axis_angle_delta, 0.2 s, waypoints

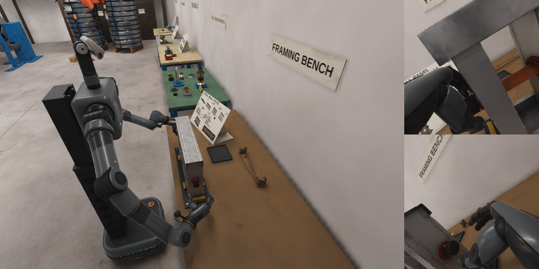R 449 -431 159, 13 98 -13, 99 -12 7, 60, tips 16 9 124, 27 85 125, 6 85 124, -13 40 66. L 482 130 156, 36 -19 -91, -93 6 -37, 51, tips 17 -12 123, 27 -80 125, 6 -80 125, -16 -81 121. Base. Camera 309 -1075 984, 20 79 -57, 96 -27 -3

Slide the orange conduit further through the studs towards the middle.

right position: 0.0 0.0 0.0; gripper: 6.0; thumb: 0.0 0.0 0.0; index: 0.0 0.0 0.0; middle: 0.0 0.0 0.0; ring: 0.0 0.1 -0.1
left position: -0.8 1.5 0.7; rotation: 0.75 -0.20 -0.63 5.8; gripper: 6.5; thumb: 0.0 0.5 0.0; index: 0.1 -0.7 0.0; middle: 0.0 -0.8 0.0; ring: -0.1 -0.7 0.0
base: 0.0 0.0 0.0
